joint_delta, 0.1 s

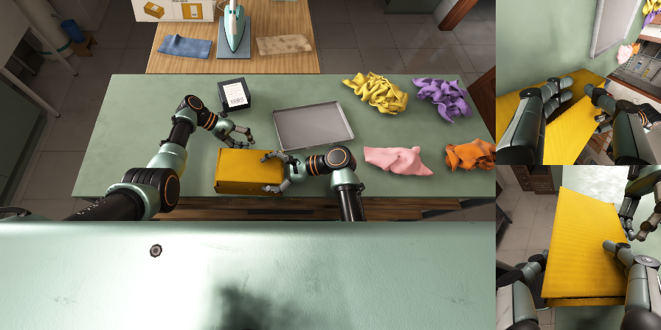R joints -10 2 101 56 -85 -2, 380 -60 954, 8 81 -59, 100 -4 9, 85, tips 0 -49 145, 12 44 147, -12 62 145. L joints 29 -6 46 47 -88 88, 510 0 926, -17 -78 -60, 12 -62 77, 16, tips 0 17 145, 12 -16 147, -12 -16 147. Torso joints 889. Base. Head 0 66. Camera 111 0 1627, 41 0 -91, 0 -100 0

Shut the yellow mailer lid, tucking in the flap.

R530501468499462551505t500498500i500502500m500502500 L503500495500501500501t500501500i500501500m500500499 B500500500 E501500
